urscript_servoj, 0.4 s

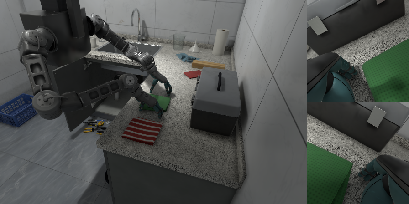R joints 47 40 -61 104 -149 68 -120, 581 -121 17, 2 14 -99, 100 1 2, 96, tips 15 -12 123, 21 106 124, 4 106 125, -13 107 122. L joints 39 29 -52 104 20 -79 62, 572 86 17, 3 -14 -99, -99 -10 -1, 96, tips 15 12 123, 21 -106 124, 4 -107 125, -13 -107 122. Torso joints 399. Base. Camera 836 -886 632, -25 79 -57, 95 32 3
servoj([0.8233, 0.6895, -1.0572, 1.8154, -2.5963, 1.1944, -2.0897]) # right
rq_move(0) # right
set_thumb([0.015, -0.012, 0.123]) # right
set_index([0.021, 0.106, 0.124]) # right
set_middle([0.004, 0.106, 0.125]) # right
set_ring([-0.013, 0.107, 0.122]) # right
servoj([0.6892, 0.5131, -0.9134, 1.8192, 0.3557, -1.3749, 1.0850]) # left
rq_move(0) # left
set_thumb([0.015, 0.012, 0.123]) # left
set_index([0.021, -0.106, 0.124]) # left
set_middle([0.004, -0.107, 0.125]) # left
set_ring([-0.013, -0.107, 0.122]) # left
set_torso([0.399])
set_base([0.000, 0.000, 0.0000])

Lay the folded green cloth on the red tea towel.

servoj([0.8147, 0.6894, -1.0622, 1.8102, -2.6067, 1.1821, -2.0844]) # right
set_thumb([0.016, -0.012, 0.123]) # right
servoj([0.6801, 0.5108, -0.9185, 1.8125, 0.3452, -1.3627, 1.0882]) # left
set_thumb([0.016, 0.012, 0.124]) # left
set_base([0.000, 0.000, 0.0001])
